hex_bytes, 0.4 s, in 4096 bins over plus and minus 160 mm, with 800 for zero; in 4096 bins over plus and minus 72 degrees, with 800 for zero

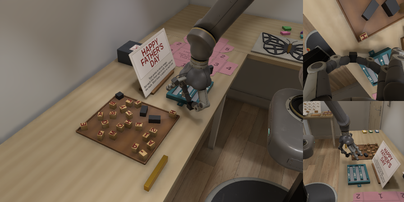R 152 621 758, -4 100 5, -48 -6 88, 16, tips 0 -22 158, 30 113 167, 0 18 160, -30 107 170. Camera 697, 0 63 78, 100 0 0

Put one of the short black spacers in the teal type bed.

7C697374D7C67BDB1EFD78008008008007D381E8008008008007E77FF
